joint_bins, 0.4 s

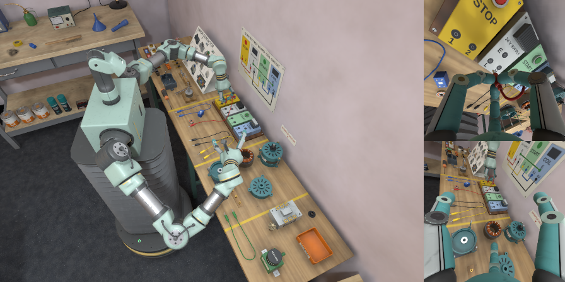R joints 46 43 -34 107 -94 72 -143, 503 -84 302, 15 93 -34, 97 -20 -11, 142, tips 0 -82 147, 71 41 147, -71 41 147. L joints 76 64 -88 86 -108 77 3, 527 404 115, 16 -23 -96, 98 12 14, 7, tips 0 15 133, 6 -4 137, -12 -6 133. Torso joints 419. Base. Camera 371 -786 1220, 4 62 -78, 100 -7 0

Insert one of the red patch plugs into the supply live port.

128 128 128 128 128 128 128 255 128 128 128 128 128 128 128 128 128 121 125 128 123 129 120 128 0 128 128 128 128 128 128 128 128 128 128 128 128 128
